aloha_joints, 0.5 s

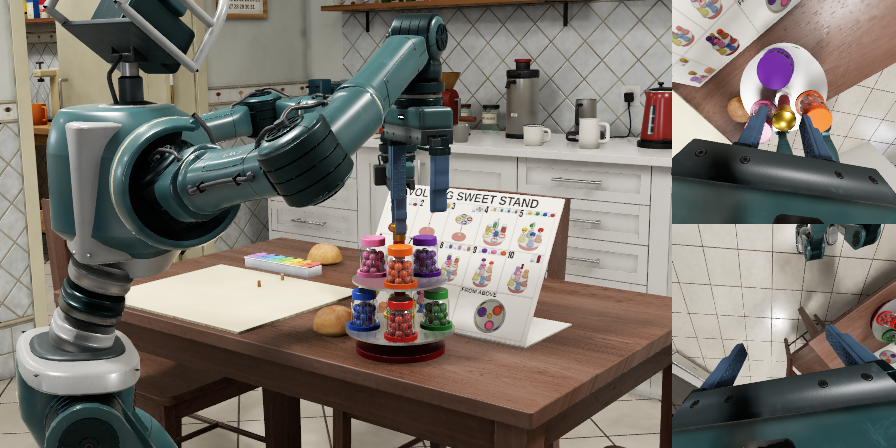R joints 131 76 -99 113 -67 114 -139, 339 -362 370, -1 0 -100, 0 100 0, 110. L joints 99 22 -94 79 98 -91 -142, 523 89 239, 0 0 -100, -32 -95 0, 46. Torso joints 364. Base. Camera -233 -1522 575, 36 92 -18, 93 -37 -2
[1.734, 0.389, -1.634, 1.382, 1.715, -1.596, -2.477, 0.41, 2.291, 1.326, -1.735, 1.967, -1.176, 1.995, -2.430, 1.00, 0.364, 0.000, 0.000, 0.000]

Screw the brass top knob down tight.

[1.850, 0.391, -1.573, 1.400, 1.804, -1.712, -2.442, 0.41, 2.291, 1.327, -1.735, 1.968, -1.176, 1.995, -2.429, 1.00, 0.365, 0.000, 0.000, 0.000]
